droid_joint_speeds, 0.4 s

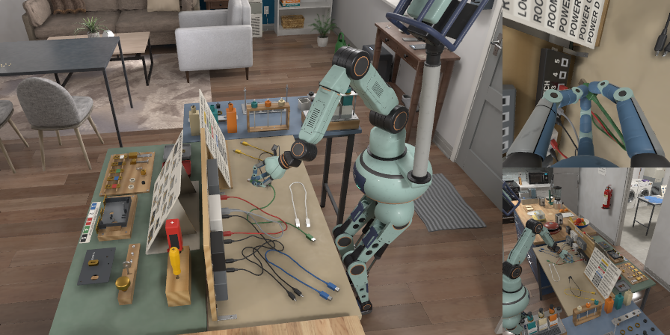R joints -29 30 113 84 -40 137, 556 139 980, 68 -32 -66, -60 28 -75, 6, tips 0 -5 145, 12 6 147, -13 7 146. Torso joints 293. Base. Camera 707 1479 1965, -8 -82 -57, -99 11 -2

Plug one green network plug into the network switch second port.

[0.13, 0.25, -0.36, -0.93, 0.56, 0.10, 1.00, 0.000, -0.003, 0.002, -0.003, 0.000, 0.000, 0.000, 0.000, -0.003, 0.000, 0.000, 0.000, 0.000]
